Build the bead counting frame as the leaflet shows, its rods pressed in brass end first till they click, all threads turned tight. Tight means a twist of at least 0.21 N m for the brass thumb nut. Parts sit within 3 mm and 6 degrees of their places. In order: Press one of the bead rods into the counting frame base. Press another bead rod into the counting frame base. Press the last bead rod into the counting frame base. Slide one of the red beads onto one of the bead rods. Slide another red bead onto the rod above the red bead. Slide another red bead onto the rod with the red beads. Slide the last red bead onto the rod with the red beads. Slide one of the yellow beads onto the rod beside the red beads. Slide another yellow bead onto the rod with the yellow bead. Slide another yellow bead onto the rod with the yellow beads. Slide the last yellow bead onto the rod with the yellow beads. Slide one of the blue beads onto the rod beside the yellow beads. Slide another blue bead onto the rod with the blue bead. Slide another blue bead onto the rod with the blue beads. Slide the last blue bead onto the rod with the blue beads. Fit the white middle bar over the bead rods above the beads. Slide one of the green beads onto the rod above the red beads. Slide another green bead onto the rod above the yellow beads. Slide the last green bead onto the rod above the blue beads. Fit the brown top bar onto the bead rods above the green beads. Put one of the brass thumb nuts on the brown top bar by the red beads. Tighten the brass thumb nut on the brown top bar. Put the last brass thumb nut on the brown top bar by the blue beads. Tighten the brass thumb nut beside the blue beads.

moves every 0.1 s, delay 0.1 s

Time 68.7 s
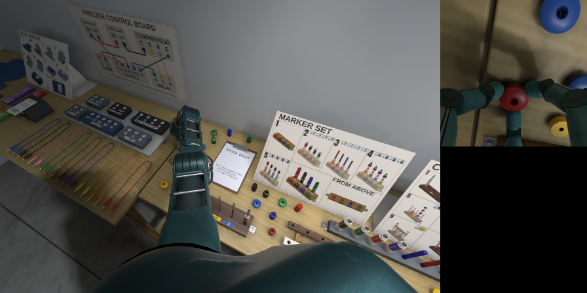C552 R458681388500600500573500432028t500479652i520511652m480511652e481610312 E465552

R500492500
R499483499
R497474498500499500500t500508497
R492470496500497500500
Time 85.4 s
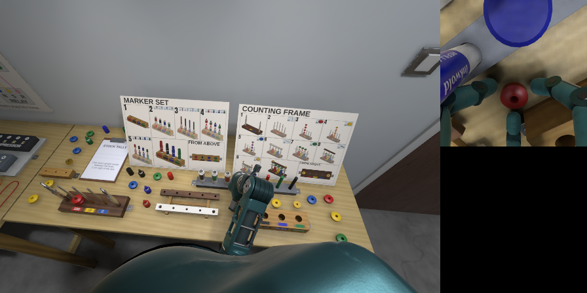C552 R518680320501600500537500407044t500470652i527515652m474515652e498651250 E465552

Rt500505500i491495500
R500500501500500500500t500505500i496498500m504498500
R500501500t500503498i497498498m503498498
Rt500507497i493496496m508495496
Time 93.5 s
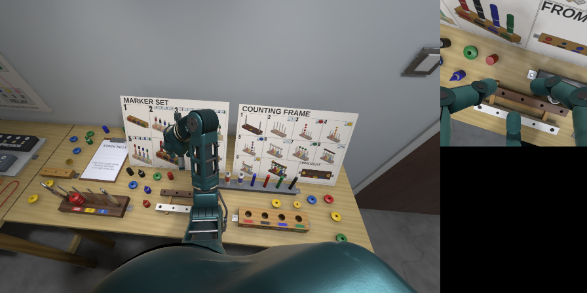C552 R468645345487599508592515464045t500469652i527515652m473515653e492637287 E465552

R568505505500514500500
R568503503500513500500
R568501502500513500500
R568500501500513500500
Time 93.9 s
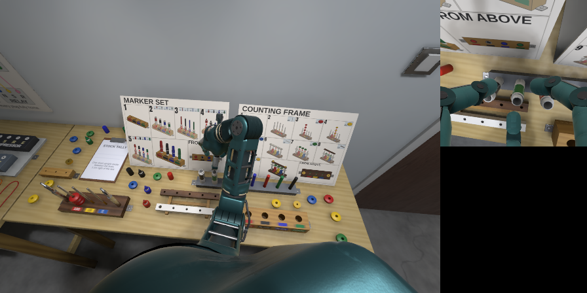C552 R502647347488599510581516444045t500469652i527515652m473515653e509637285 E465552

R568499499499513499500
R568499497499512499500
R568499494499511499500
R567499491498511499500
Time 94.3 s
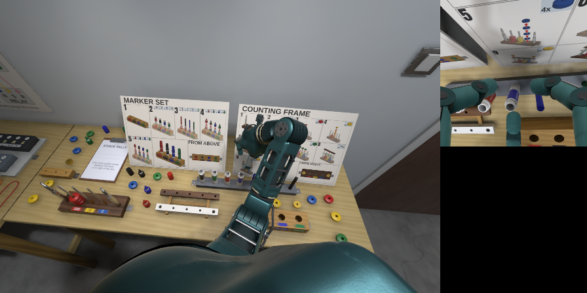C552 R532647346490599511570515430045t500469652i527515652m473515653e523632284 E465552

R567499488497510498500
R566501485496509498500
R566503482496509498500
R564506481496508498500
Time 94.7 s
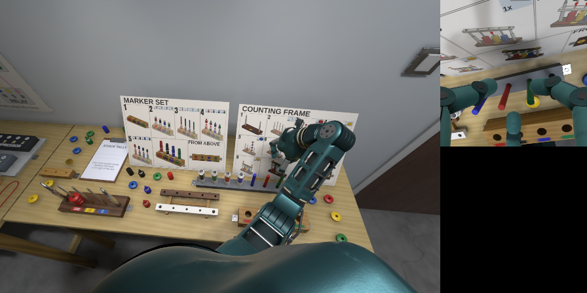C552 R557647341492599508560511421045t500469652i527515652m473515653e534627283 E465552

R563510479497507497500
R562515478497507497500
R559521477497507497500
R553526477497507496500
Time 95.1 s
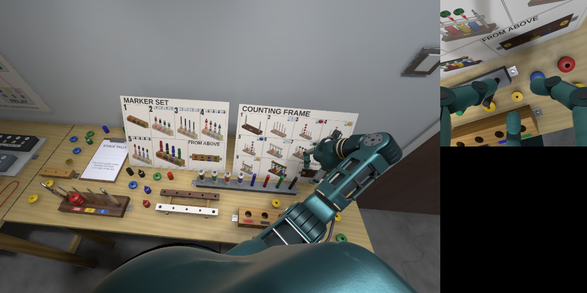C552 R585651332495600504551506414045t500469652i527515652m473515653e547619279 E465552

R541530480498505496500
R528530485499503497500
R515524492
R506516497
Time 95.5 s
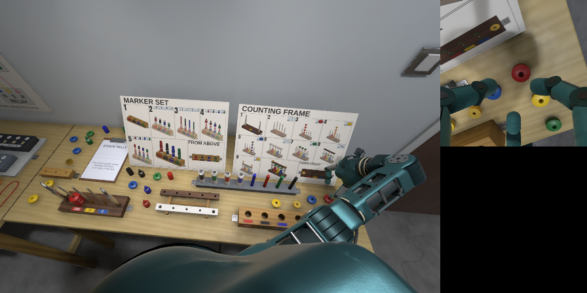C552 R604665323499600500544501410045t500469652i527515652m473515653e555612274 E465552

R501509500
hold
hold
R499500500
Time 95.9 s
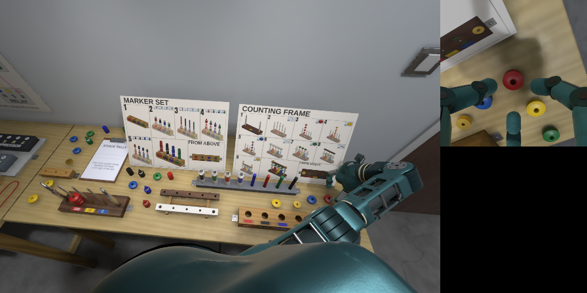C552 R605668322500600501544501410045t500469652i527515652m473515653e556612274 E465552

R499501500
R499507500
R499515499
R499522499
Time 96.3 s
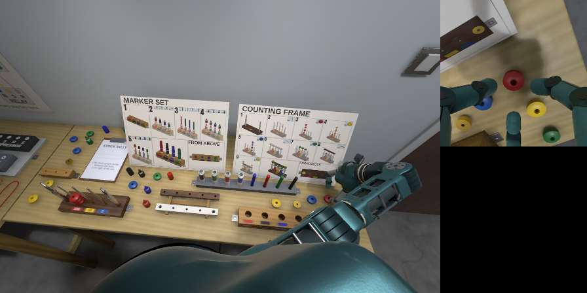C552 R605670322500600500544501410045t500469652i527515652m473515653e555612274 E465552

R499525500499501500500
R500520500
R500513500500500499500t500502500i498499500m503498500
R500506500t500508500i494496500m508496500
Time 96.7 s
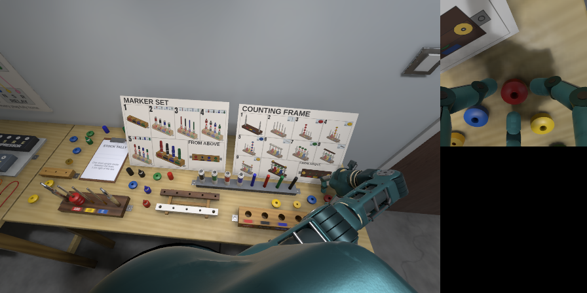C552 R605679322499600499543500410045t500469652i527515652m473515653e556611275 E465552

R500502500t500512500i490495500m510494500
Rt500507500i491495500m505497500
R500500500t500502500i499500500
Rt500503498i496498498m506497497
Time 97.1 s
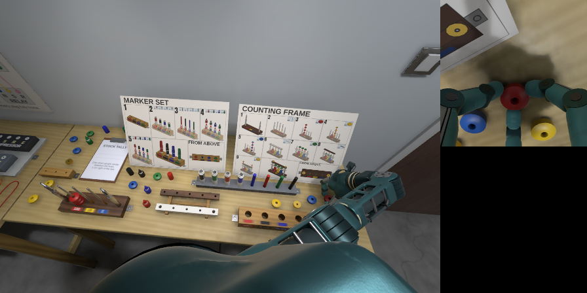C552 R605680322500600500543500410030t500477653i521512653m480512653e556611275 E465552

Rt500507496i491495495m511494494
Rt500510495i487493493m514492493
Ri488493494m512493494
R500495500
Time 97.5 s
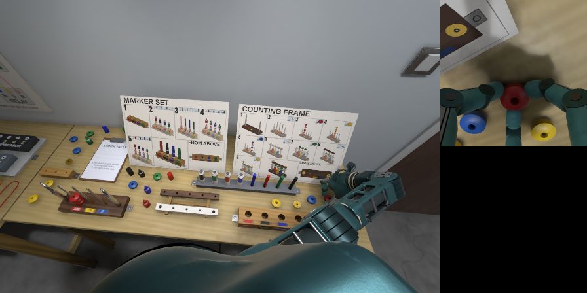C552 R605681322500600500543500410028t500478652i520512652m481511652e555611275 E465552

R500487500
R498475502
R494462505500499501500
R484455512501497502500
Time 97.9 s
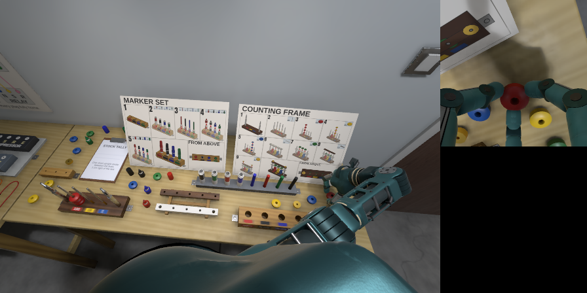C552 R604670323500600500544500410028t500478652i520512652m481511652e554613275 E465552

R470455520501495502500
R458461526500494502500
R450468529501493502500
R445476527501492503500
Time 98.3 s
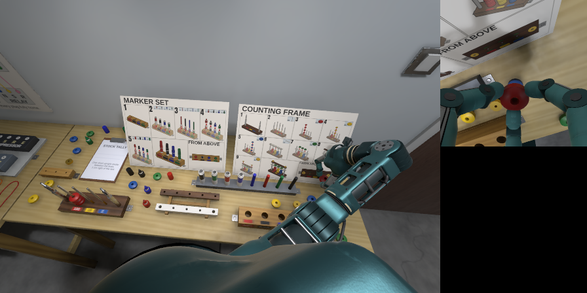C552 R587653334498600502551503414028t500478652i520512652m481511652e547617280 E465552

R441483525501492503500
R439488523502492502500
R437494520503492502500
R436498517503491502500
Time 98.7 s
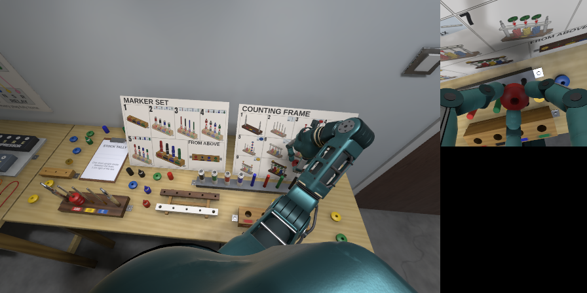C552 R561647344495600504561506421028t500478652i520512652m481511652e535624285 E465552

R435501515503491502500
R435503512503491502500
R435503509502490502500
R434502506501489501500
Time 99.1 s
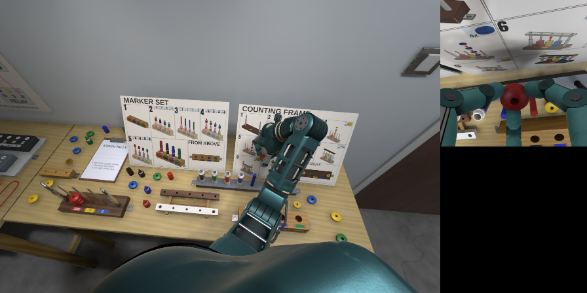C552 R533648349492599507572511431028t500478652i520512652m481511652e522631287 E465552

R434502503501489501500
R434502500501489501500
R434500499501488501500
R434499498501488501500
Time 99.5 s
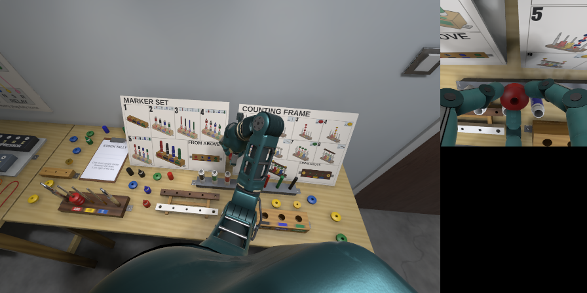C552 R507649350491599507581511443028t500478652i520512652m481511652e511635287 E465552

R434497496500488500500
R434496495500487500500
R435495494500487500500
R435493492500487500500
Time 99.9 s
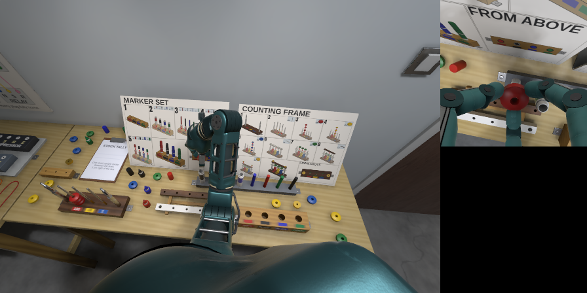C552 R475647348491599506591511461028t500478652i520512652m481511652e494636289 E465552

R435491492500486500500
R435491491499486499500
R435491489499486499500
R436489488500485499500
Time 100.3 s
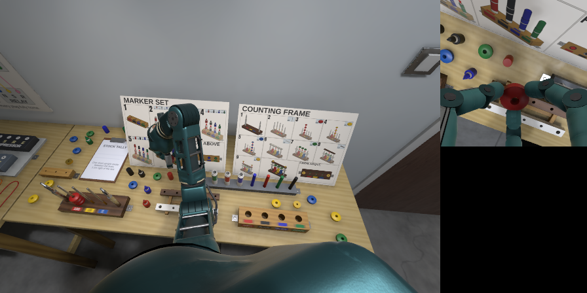C552 R447644343492600503598509481028t500478652i520512652m481511652e480633292 E465552

R436488486500485499500
R437489484499486499500
R437489483499486498500
R437488482499485498500
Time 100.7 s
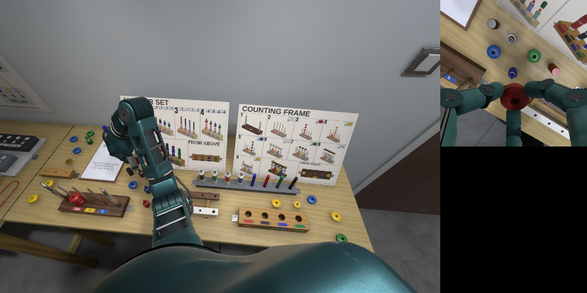C552 R423639338494600501600506500028t500478652i520512652m481511652e467628293 E465552

R437488482500485499500t500509497i488492494m511493495
R438488481500485499500
R438487480500485499500
R439488479501486499500
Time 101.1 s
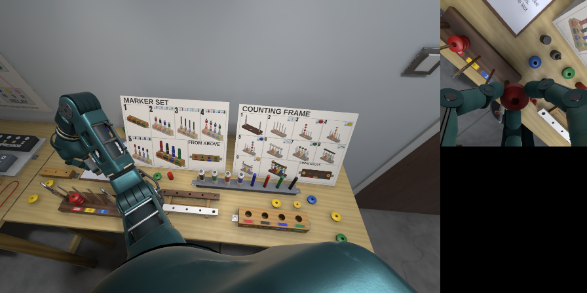C552 R395634330498600499597503523028t500478652i520512652m481511652e450618293 E465552

R441490477501486499500i489492494
R449498479501487499500i489492494
R461508483501490500500i489492494
R477515489501494501500i489492494
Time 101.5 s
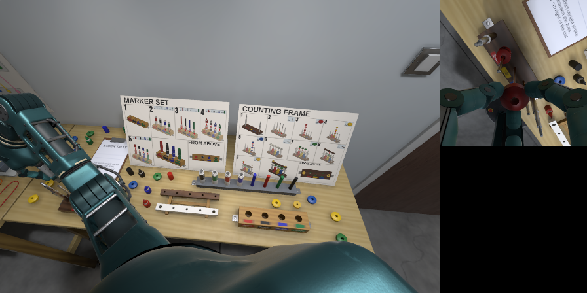C552 R370633320501600499590500543028t500478652i520512652m481511652e432602289 E465552

R491516496i489492494
R499511500i489492495
R501505501i489492495
Ri489492495
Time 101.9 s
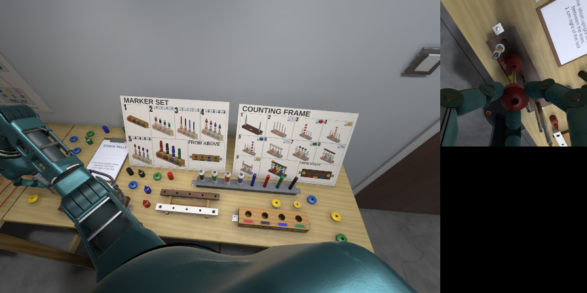C552 R368637318500600500589500545028t500478652i520512652m481511652e431603287 E465552

Ri489492494
Ri489492494
R500503500i489492494
R500508499i489492495
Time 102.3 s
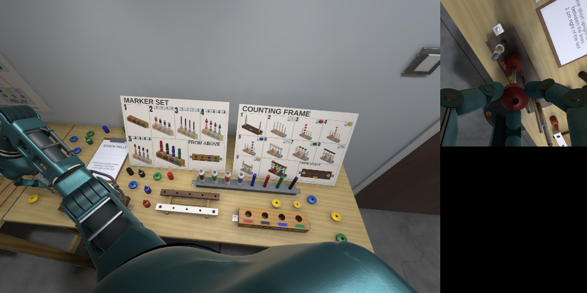C552 R368638319500600500589500545028t500478652i520512651m481511652e432603288 E465552

R500514499i489492495
R500518499i489492495
R500525500i489492495
R500533500i489491495
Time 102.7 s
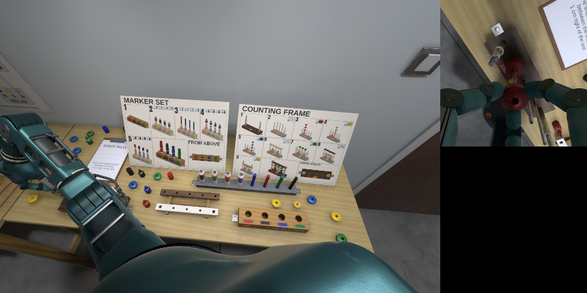C552 R368644318500600500589500545028t500478652i520512652m481511652e432606287 E465552

R500536500t500505498i494496498m506497498
R500534500t500499500i499500500m501500500
R500525500i501500500m499500500
R501517500t500498500i501501500m499501500
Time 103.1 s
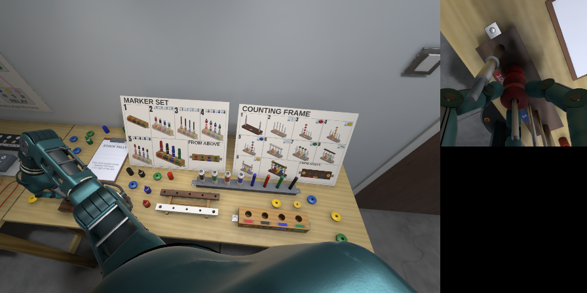C552 R368660318500600500589500545031t500477652i521512652m480511653e434610285 E465552

R500509500500500500500t500498500i502501500m498501500
Rt500497500m498501500
Rt500494500i505503500m494503500
Ri504502500
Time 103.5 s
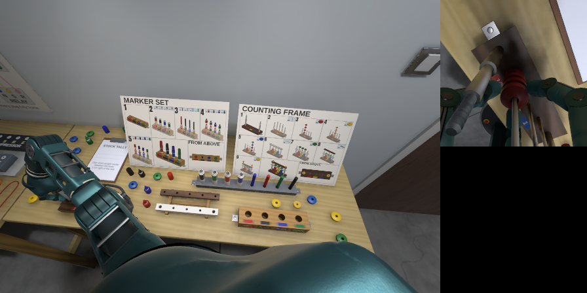C552 R368662318500600500589500545035t500474652i523513652m478513653e435611285 E465552

hold
hold
hold
R500492500
R500482500
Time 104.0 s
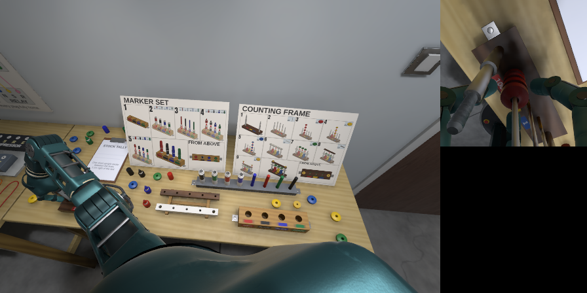C552 R368662318500600500589500545044t500469652i527515652m474515653e435611285 E465552

R500465500
R500451500
R500444500
R502446501
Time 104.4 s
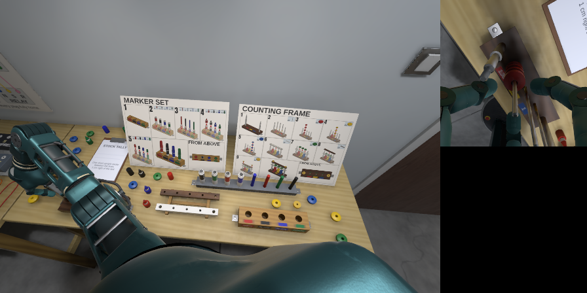C552 R368648318500600500589500545045t500469652i527515652m474515653e433607286 E465552

R512459505500503500500
R524473511499507500500
R540491518499511501500
R553503522499513502500
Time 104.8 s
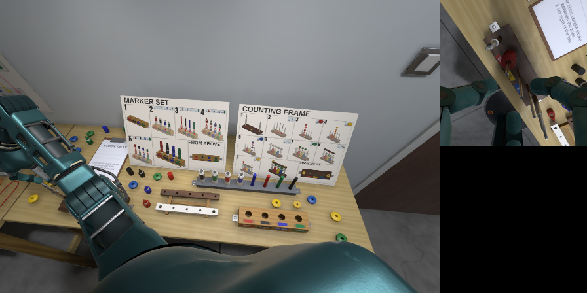C552 R375629321499600500592501539045t500469652i527515652m474515653e436606291 E465552

R561511522499515502500
R563513520499515502500
R563514519500515502500
R563513518500516502500
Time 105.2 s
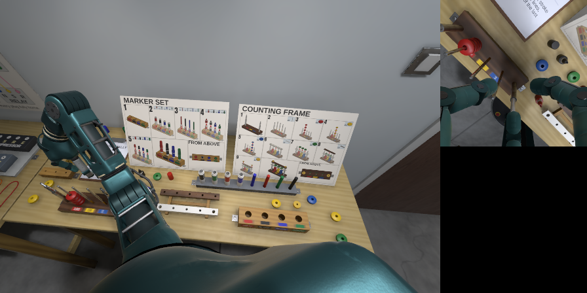C552 R400633330494600500598506518045t500469652i527515652m474515653e453621293 E465552

R564513517500516502500
R564512516501515502500
R564512515501515502500
R564512513500515502500
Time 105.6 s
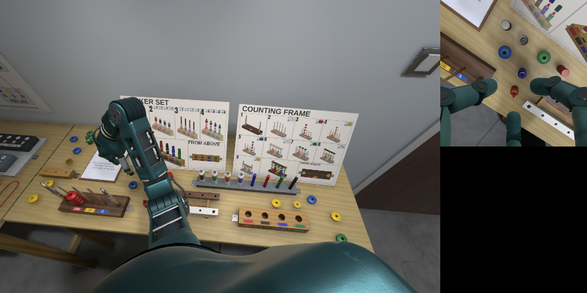C552 R425638337491600503600509497045t500469652i527515652m474515653e467629292 E465552

R564511511500515502500
R564510509501515501500
R565509508501515501500
R565508507501514501500
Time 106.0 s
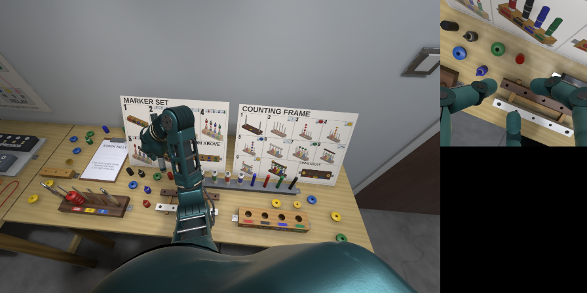C552 R456643342488599507595514472045t500469652i527515652m474515653e487637288 E465552

R565507506501514500500
R565506505500514500500
R565504503500514500500
R565503502500513500500
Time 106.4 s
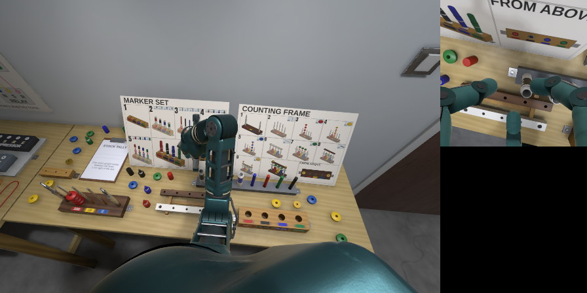C552 R481646345488599510588515455045t500469652i527515652m474515653e498638285 E465552

R566502501500513500500
R566500500501513500500
R565499498501513500500
R565498497500513499500
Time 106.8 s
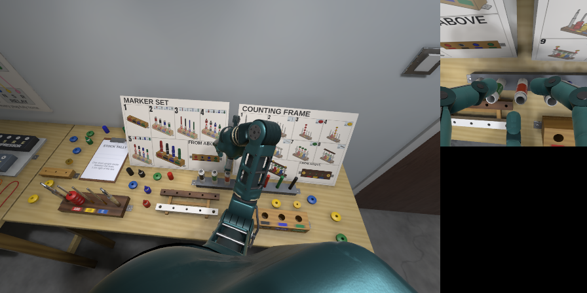C552 R510647345489599513577517439045t500469652i527515652m474515653e511638283 E465552

R565498494499512499500
R565498491499511499500
R564500487499510499500
R563501484498510498500
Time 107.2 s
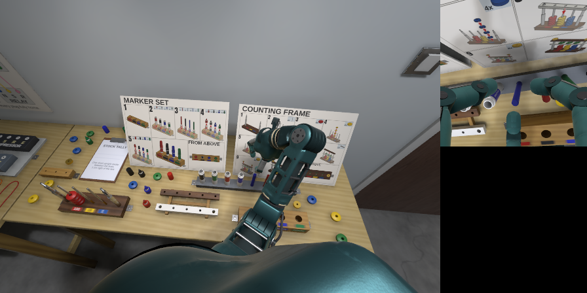C552 R538646342491599514565516425045t500469652i527515652m474515653e524634281 E465552

R562503480498509498500
R560506477497508498500
R559509473497508498500
R558511470496507498500
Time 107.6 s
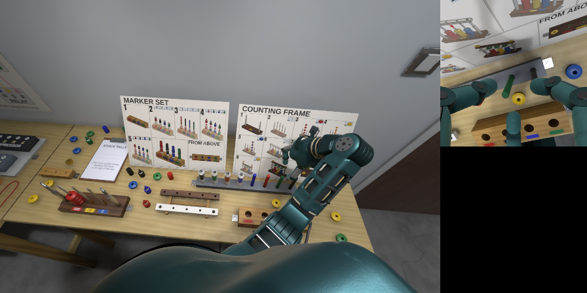C552 R565648334494599511554513417045t500469652i527515652m474515653e536629277 E465552

R555513467496507498500
R552515465496507498500
R547519463495506498500
R542523464495505497500
